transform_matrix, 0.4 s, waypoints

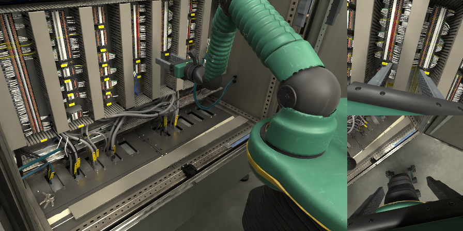R 367 -101 647, 0 0 -100, 0 -100 0, 110. L 714 267 433, 93 36 0, 36 -93 0, 67. Base. Camera -269 598 812, 79 -30 -53, -33 -94 4
right matrix: 1.000 0.000 -0.002 0.367 0.000 -1.000 -0.002 -0.101 -0.002 0.002 -1.000 0.647; gripper: 0.110
left matrix: 0.002 0.360 0.933 0.714 0.004 -0.933 0.360 0.267 1.000 0.003 -0.003 0.433; gripper: 0.067
base: 0.000 0.000 0.000

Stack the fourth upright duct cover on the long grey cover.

right matrix: 1.000 0.000 -0.001 0.368 0.000 -1.000 -0.002 -0.101 -0.001 0.002 -1.000 0.647
left matrix: -0.003 0.360 0.933 0.719 -0.002 -0.933 0.360 0.269 1.000 -0.001 0.003 0.434; gripper: 0.064
